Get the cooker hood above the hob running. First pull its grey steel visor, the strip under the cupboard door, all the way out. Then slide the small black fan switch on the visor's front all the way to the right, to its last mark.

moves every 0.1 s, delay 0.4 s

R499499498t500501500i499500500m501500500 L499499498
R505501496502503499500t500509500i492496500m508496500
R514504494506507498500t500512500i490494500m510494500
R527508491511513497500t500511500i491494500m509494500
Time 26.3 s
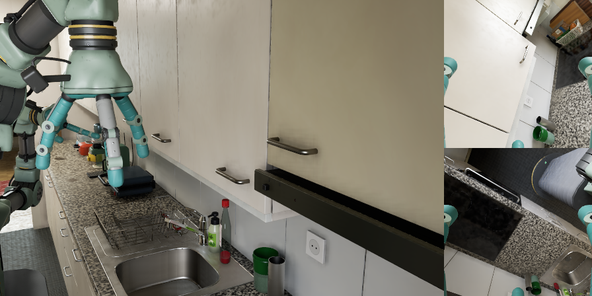C513 R458535384500600500453500588142t500418647i571541647m429541647e406514411 L393549545589507455456541420142t500582647i571459647m429459647e331614578

R538512489516517495500t500508499i491495499m509495499
R545514487518521494500t500506500i491495500m509495500e540509487 L501498497
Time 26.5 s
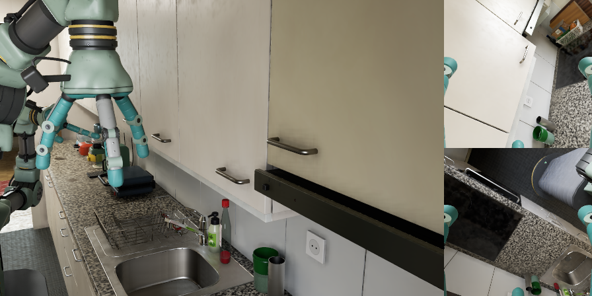C513 R458535384500600500453500588142t500419647i570541647m430541647e406514411 L393549546589507455456541420142t500582647i571459647m429459647e331614578

R547515486519522494500t500505500i491495500m509495500e539510485
R546514487520523494500t500506500i490494500m510494500e536510484
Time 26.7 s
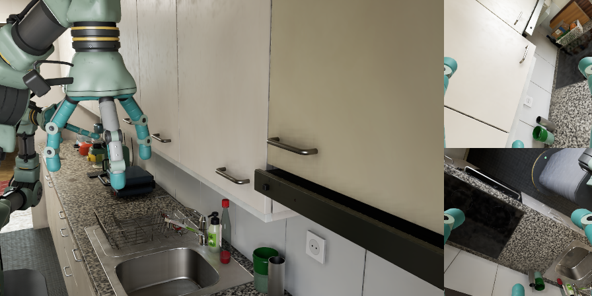C513 R461536384502600504458497591128t500428647i562536647m438536647e408515411 L393550546589507455456541420142t500582647i571459647m429459647e331614578

R545514487520522494500t500507500i492495500m508495500e535512487
R545514487519523493500t500508500i496498500m504498500e535514489
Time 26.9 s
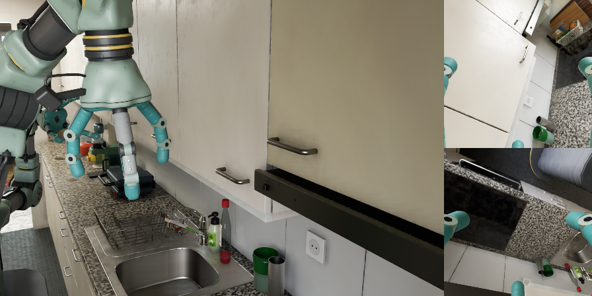C513 R469538383506599514468489594117t500433647i557533647m443533647e414516408 L393550546589507455456541420142t500582647i571459647m429459647e331614578

R545515487519523493500t500508500i498499500m502499500e535516491
R546516488519523493500t500501500i494496499m506496499e534518493
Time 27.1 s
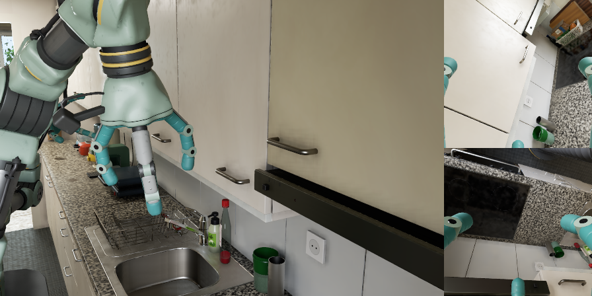C513 R478541381512596524481478596107t500436647i552530647m448530647e421517405 L394549545589507455456541420142t500582647i571459647m429459647e331614578

R546515488520522493500t500512499i478487496m522487496e534519495
R546515487520522493500t500502500i500499500m500499500e535521497
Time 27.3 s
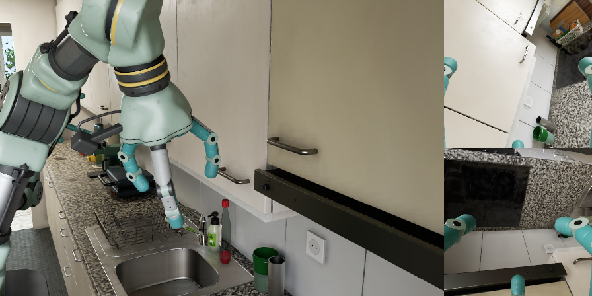C513 R486544379519592534493467594096t500440647i547527647m453527647e427519403 L393549545589507455456541420142t500582647i571459647m429459647e331614578

R545515487520523494500t500502500i505503501m495503501e536524499
R544516487519523494500e536527502
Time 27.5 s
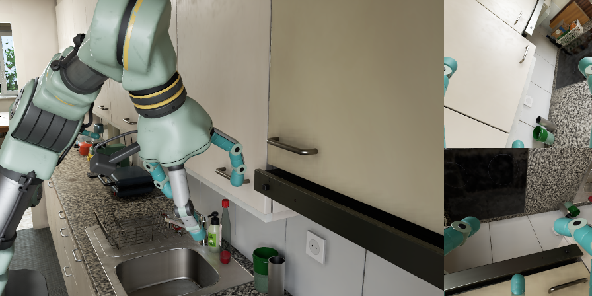C513 R495547377528587541506456590092t500445647i546527647m454527647e433522401 L393549545589507455456541420142t500582647i571459647m429459647e331614578

R544516488519523493500e536530504
R544516488519522493500e538535506
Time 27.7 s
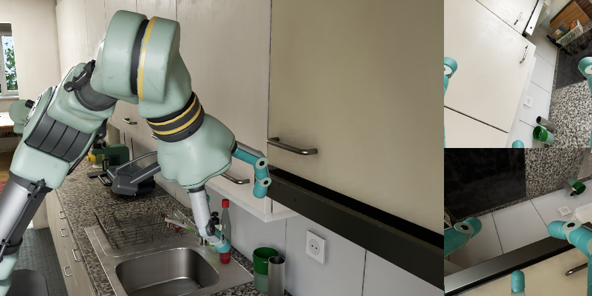C513 R504550376537580547515445582073t500449647i535520645m465520645e439525399 L393549546589507455456541420142t500582647i571459647m429459647e331614578

R544515488520523493500
R542515488519522494500
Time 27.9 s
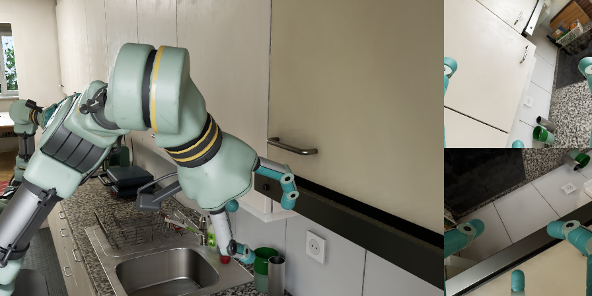C513 R513552373547573550525435572083t500448647i542524647m458524647e445529399 L393549545589507455456541420142t500582647i571459647m429459647e331614578

R539514489517520494500
R533512491514516494500
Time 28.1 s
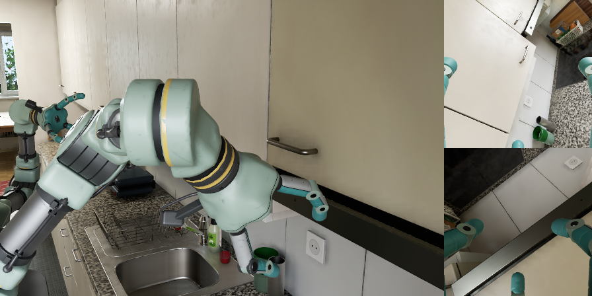C513 R521555371557565551531426559087t500448647i545526647m455526647e451534399 L393549545589507455456541420142t500582647i571459647m429459647e331614578

R525509493512513495500
R515505495508509496500
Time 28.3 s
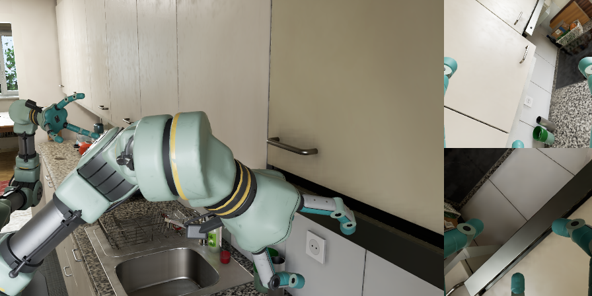C513 R529558369566556549536418545088t500448647i545526647m455526647e458540400 L393549545589507455456541420142t500582647i571459647m429459647e331614578

R506502497504505498500
hold
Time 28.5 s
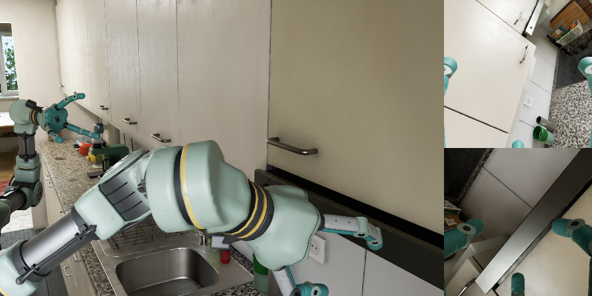C513 R537561367574549546538413532088t500448647i545526647m455526647e466549401 L394549545589507455456541420142t500582647i571459647m429459647e331614578

hold
hold
